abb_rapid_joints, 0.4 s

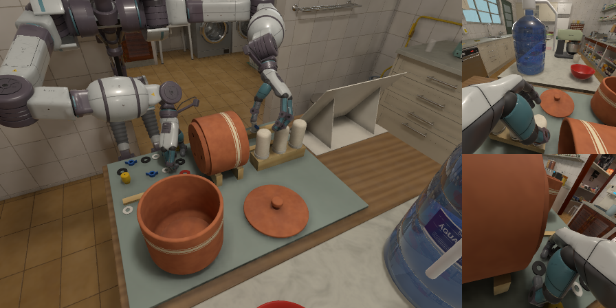R joints 102 17 -98 109 40 -101 134, 651 96 15, 10 14 -98, 80 -61 0, 28, tips 24 24 134, 25 92 136, 9 54 92. L joints 122 73 -102 108 63 -43 85, 784 370 203, 24 -48 -84, -90 -44 0, 63, tips 21 -16 154, 30 -100 155, 6 -100 155. Torso joints 462. Base. Camera 1372 -52 656, -68 35 -64, 44 90 2
T_ROB_R: MoveAbsJ [101.9,17.3,-98.3,109.5,40.4,-101.0,133.6], vmax, fine, tool0;
T_ROB_R: g_MoveTo 28.1;
T_ROB_R: Set_thumb [24.4,24.4,133.6];
T_ROB_R: Set_index [24.9,91.5,135.6];
T_ROB_R: Set_middle [8.6,54.4,92.5];
T_ROB_L: MoveAbsJ [122.3,73.4,-102.0,108.1,62.6,-43.0,85.2], vmax, fine, tool0;
T_ROB_L: g_MoveTo 63.2;
T_ROB_L: Set_thumb [21.5,-16.4,153.6];
T_ROB_L: Set_index [29.7,-100.2,154.5];
T_ROB_L: Set_middle [6.0,-99.9,154.6];
Set_torso [461.8];
Set_base [0.0,0.0,0.0];

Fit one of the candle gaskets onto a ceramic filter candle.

T_ROB_R: MoveAbsJ [102.2,17.2,-99.0,109.3,40.5,-100.5,134.1], vmax, fine, tool0;
T_ROB_R: Set_thumb [24.5,24.6,133.6];
T_ROB_R: Set_index [24.9,91.6,135.6];
T_ROB_R: Set_middle [8.6,54.4,92.3];
T_ROB_L: MoveAbsJ [122.3,73.4,-102.0,108.0,62.7,-43.0,85.2], vmax, fine, tool0;
T_ROB_L: g_MoveTo 63.7;
T_ROB_L: Set_thumb [21.6,-16.0,153.6];
T_ROB_L: Set_index [29.6,-100.6,154.6];
T_ROB_L: Set_middle [6.0,-100.0,154.2];
Set_base [-0.1,0.0,0.0];
